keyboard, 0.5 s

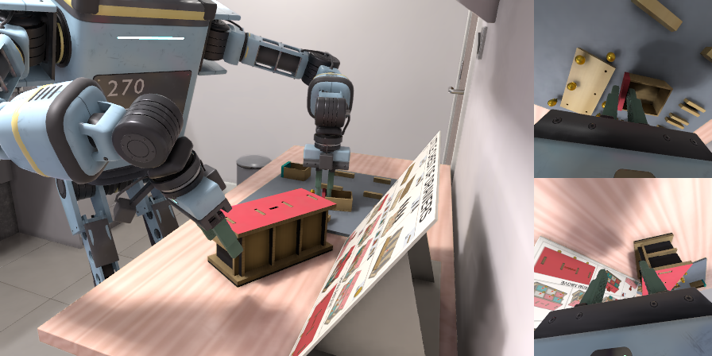R -60 300 566, 39 87 31, -61 0 79, 57. L 156 384 989, 0 100 0, 99 0 -16, 16. Base. Camera 426, 1 33 94, 100 -3 0

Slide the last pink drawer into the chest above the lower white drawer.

L> x9
